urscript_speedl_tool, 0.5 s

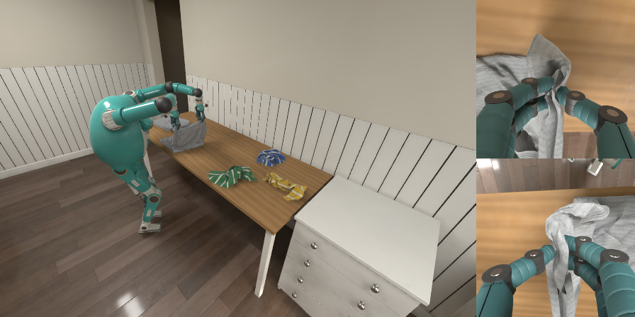R -447 633 1446, 8 100 -2, -71 7 70, 1, tips 0 -9 143, 12 10 145, -12 9 145. L -283 631 1619, 9 100 -2, 71 -8 -70, 0, tips 0 7 143, 12 -9 146, -12 -9 146. Base. Camera 1666, 2 52 85, 100 -5 0

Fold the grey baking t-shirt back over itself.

speedl(in_tool([0.000, 0.000, 0.000, 0.00, 0.00, 0.00]), a=5) # right
rq_move(255) # right
set_thumb([0.000, 0.000, 0.000]) # right
set_index([0.000, 0.000, 0.000]) # right
set_middle([0.000, 0.000, 0.000]) # right
speedl(in_tool([0.000, 0.000, 0.000, 0.00, 0.00, 0.00]), a=5) # left
rq_move(255) # left
set_thumb([0.000, 0.000, 0.000]) # left
set_index([0.000, 0.000, 0.000]) # left
set_middle([0.000, 0.000, 0.000]) # left
set_base([0.096, -0.152, 0.004])
